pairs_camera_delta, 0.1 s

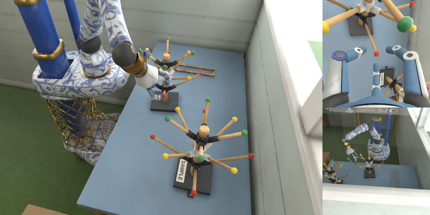R -8 -79 891, 42 32 85, 78 35 -52, 52, tips 0 -34 147, 29 17 147, -29 17 147. Base. Camera 819, 1 -70 -71

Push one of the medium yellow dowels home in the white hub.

position x=+31 y=-6 z=-24 rotation rx=-2.6 ry=-1.8 rz=+8.8 grip=-1 thumb thumb_x=+0 thumb_y=-1 thumb_z=+0 index index_x=+0 index_y=+0 index_z=+0 middle middle_x=+0 middle_y=+0 middle_z=+0 | base forward=+0 left=+0 turn_left=+0.0
